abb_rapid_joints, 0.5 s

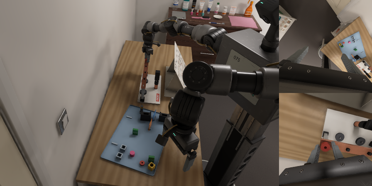R joints -17 79 -19 32 -60 23 46, 116 -854 954, 0 0 -100, 14 99 0, 38. L joints 127 9 -128 71 -74 45 146, 608 177 1339, 0 0 -100, 0 -100 0, 110. Torso joints 926. Base. Camera 929 482 1952, -37 -65 -66, -89 46 5
T_ROB_R: MoveAbsJ [-17.0,79.4,-18.6,31.6,-60.5,23.4,45.8], vmax, fine, tool0;
T_ROB_R: g_MoveTo 38.0;
T_ROB_L: MoveAbsJ [127.3,8.6,-127.9,70.6,-74.1,44.7,145.6], vmax, fine, tool0;
T_ROB_L: g_MoveTo 110.0;
Set_torso [926.3];
Set_base [0.0,0.0,0.0];

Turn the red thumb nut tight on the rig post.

T_ROB_R: MoveAbsJ [-32.4,85.2,-24.5,44.5,-40.7,32.9,-2.5], vmax, fine, tool0;
T_ROB_L: MoveAbsJ [127.3,8.6,-128.0,70.5,-74.1,44.8,145.6], vmax, fine, tool0;
Set_base [0.0,-0.1,0.0];
